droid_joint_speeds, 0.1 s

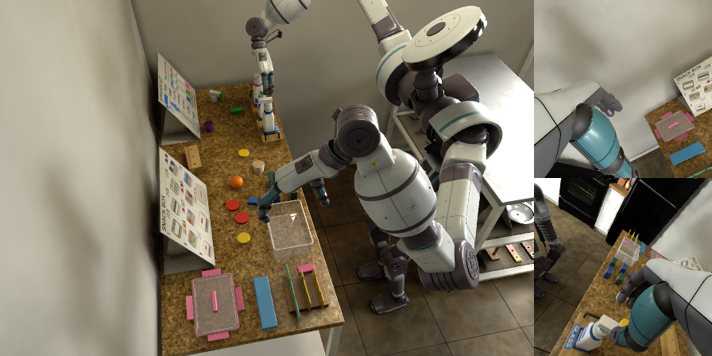R joints 3 129 -16 100 -7 60 68, 533 -519 288, -1 0 -100, 10 100 0, 44, tips 21 26 153, 33 90 155, 9 90 154. L joints 108 58 -34 96 71 -112 24, 665 446 634, 0 0 -100, -100 0 0, 119, tips 21 14 152, 30 -130 154, 6 -130 154. Torso joints 495. Base. Camera 839 1047 1398, -12 -67 -73, -98 21 -3

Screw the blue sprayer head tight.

[-0.11, -0.06, 0.03, -0.03, -0.03, -0.06, -0.04, 0.63, 0.000, 0.000, 0.000, 0.000, 0.000, 0.000, 0.000, 0.000, 0.000, 0.00, -0.01, -0.01, -0.01, -0.01, 0.00, 0.00, 0.00, 0.000, 0.000, 0.000, 0.000, 0.000, 0.000, 0.000, 0.000, 0.000, 0.000, 0.000, 0.000, 0.00]
